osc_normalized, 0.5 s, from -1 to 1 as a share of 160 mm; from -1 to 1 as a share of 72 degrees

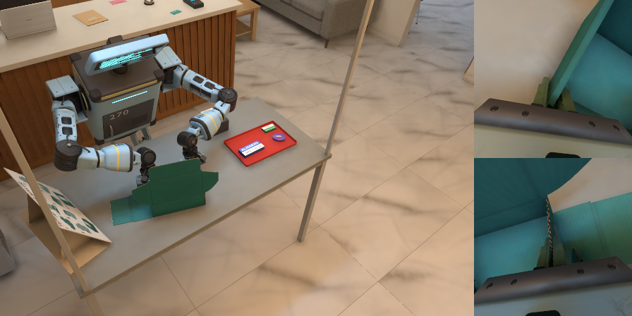R 518 -104 859, 41 -16 -90, -35 -94 1, 4. L 510 128 853, 32 0 -95, 0 -100 -1, 18. Base. Camera 1581 -467 2178, -57 44 -70, 58 81 4

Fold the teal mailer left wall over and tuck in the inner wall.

[0.000, 0.000, 0.000, 0.000, 0.000, 0.000, 1.00, -0.152, -0.033, 0.006, 0.000, 0.000, 0.000, 0.82, 0.000, 0.002, 0.001]
